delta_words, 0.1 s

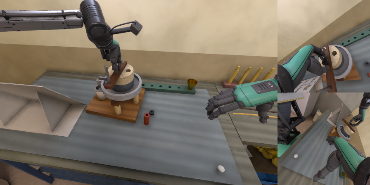R 290 322 221, 0 100 0, -99 0 13, 96, tips 15 -27 114, 21 120 115, 4 120 116, -13 121 113, -28 117 92. L -94 270 441, 0 100 0, 1 0 -100, 30, tips 15 -24 124, 23 -69 126, 6 -69 125, -10 -40 65, -21 -39 60. Base. Head 8 38. Camera 538, -1 68 73, 100 1 0

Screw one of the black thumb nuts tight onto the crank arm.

R right 0t500499499i500500500m500500500r500500500l500501500 L right 0 ccw 28 tipleft 1 close 1t500500500i500499500m500500500r500500500l500500500 B500500500 E499500
